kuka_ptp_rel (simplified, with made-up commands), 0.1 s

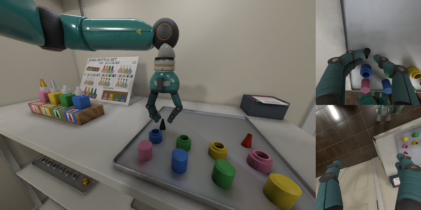R joints -16 141 45 87 -44 96 117, 398 -317 367, 0 0 -100, 0 100 0, 126, tips 0 -75 146, 12 74 147, -12 74 147. L joints 72 68 -60 110 -95 88 -15, 438 242 48, 1 -1 -100, 31 -95 1, 25, tips 0 21 146, 12 -21 147, -12 -21 147. Torso joints 474. Base. Head 39 20. Camera 180 58 207, 73 59 -34, 63 -78 0

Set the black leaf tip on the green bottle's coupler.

L: PTP_REL {A1 -0.79, A2 -0.49, A3 -0.47, A4 -0.47, A5 -1.00, A6 -0.80, A7 -0.19}
L: GRIP(19.6)
L: SET_thumb({thumb_x 0.0, thumb_y -5.1, thumb_z 0.0})
L: SET_index({index_x 0.0, index_y 5.2, index_z 0.0})
L: SET_middle({middle_x 0.0, middle_y 5.1, middle_z 0.0})
